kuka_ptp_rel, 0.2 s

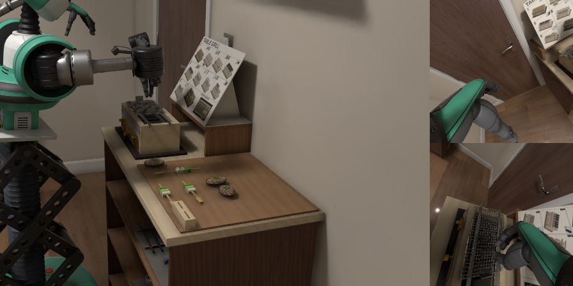R joints 100 20 -89 96 76 -74 25, 487 46 1008, -3 -28 -96, 63 74 -24, 10, tips 14 34 124, 23 59 126, 6 59 125, -10 40 66, -21 39 60. L joints 78 111 -45 108 104 -78 3, 373 496 1186, -1 0 -100, -100 0 1, 96, tips 15 12 123, 21 -106 124, 4 -106 125, -13 -107 122, -28 -104 102. Torso joints 272. Base. Camera -348 -1728 1525, 51 79 -34, 84 -53 5

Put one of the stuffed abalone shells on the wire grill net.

R: PTP_REL {A1 -0.35, A2 -0.20, A3 -0.08, A4 -1.20, A5 0.22, A6 0.36, A7 -0.97}
L: PTP_REL {A1 -0.68, A2 -1.29, A3 0.50, A4 -0.59, A5 -0.87, A6 -0.29, A7 0.51}
SET_base({forward -38.1, left 5.0, turn_left -0.11})
